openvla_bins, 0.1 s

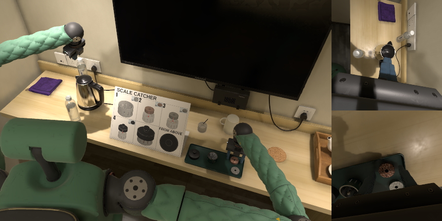R 360 249 1417, 0 72 70, 93 25 -26, 60. L -476 -278 1423, -28 38 88, 51 -72 47, 0. Base. Camera 1205, 0 -71 -70

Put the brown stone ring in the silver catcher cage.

128 129 129 128 128 128 140 128 128 128 128 128 128 0 128 128 128
